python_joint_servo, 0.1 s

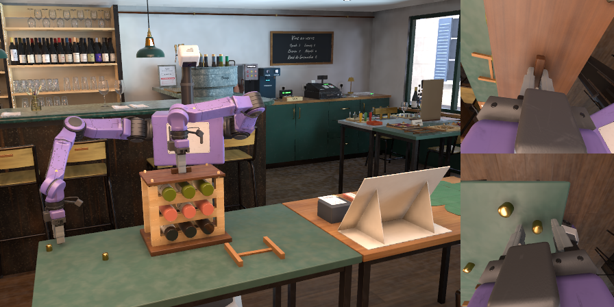R joints 115 63 30 80 93 65 -134, 496 -506 825, 0 0 -100, -87 -50 0, 57. L joints 120 13 73 85 -28 -101 27, 481 -13 1086, 0 0 -100, -95 -33 0, 16. Torso joints 761. Base. Camera 2091 111 1507, -97 4 -22, 5 100 -2
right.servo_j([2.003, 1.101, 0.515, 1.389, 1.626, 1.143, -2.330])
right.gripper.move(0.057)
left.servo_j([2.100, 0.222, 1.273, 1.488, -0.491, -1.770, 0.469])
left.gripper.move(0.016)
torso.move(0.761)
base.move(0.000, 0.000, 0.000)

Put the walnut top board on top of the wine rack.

right.servo_j([1.969, 1.094, 0.526, 1.376, 1.639, 1.115, -2.326])
left.servo_j([2.092, 0.222, 1.267, 1.494, -0.506, -1.755, 0.466])
left.gripper.move(0.000)
